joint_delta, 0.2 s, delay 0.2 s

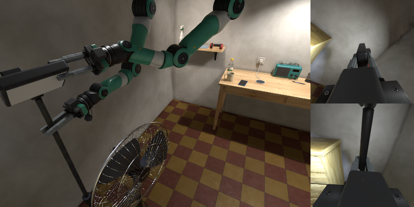R joints 8 25 67 -1 -10 1, 628 -293 1305, 98 -15 -13, -15 -99 0, 19. L joints -43 49 62 -60 -34 103, 587 -190 1512, 97 -25 4, -19 -62 76, 30. Torso joints 627. Base. Camera 873 203 1659, -78 -33 -54, -36 93 -4

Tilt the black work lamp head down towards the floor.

R500498503501499499481 L506496497503512526470 B500500500
